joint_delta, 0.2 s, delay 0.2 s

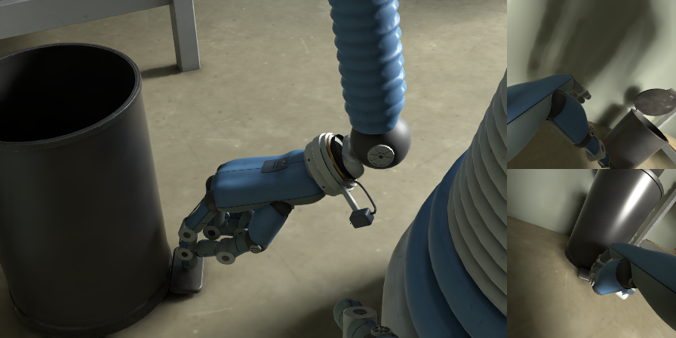R joints 29 7 17 37 9 64 6, 404 -376 24, 31 -7 -95, 80 -51 31, 0, tips 39 114 163, 36 128 200, 9 64 103, -18 60 95. L joints 56 3 6 73 -45 88 57, 481 31 323, 19 -92 -35, -98 -15 -13, 154, tips 26 17 196, 37 -167 199, 7 -168 200, -22 -169 194. Torso joints 68. Camera 608 426 841, -24 -75 -61, -94 34 -5

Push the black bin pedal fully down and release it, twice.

R582526494656492552510500t500500500i503504499m500500500r500500500 L500500500500500501499500
